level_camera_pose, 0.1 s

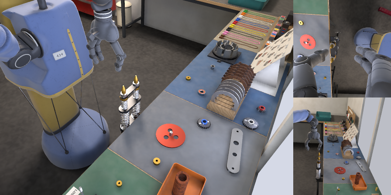R -136 484 722, 0 100 1, -82 -1 57, 80, tips 0 -52 177, 15 51 178, -15 50 178. Base. Camera 782, 2 68 73, 100 -3 0
R466621431500600501418499557080t500500500i500500500m500500500 B500500500

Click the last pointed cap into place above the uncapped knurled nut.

R465620431499600500418499557080
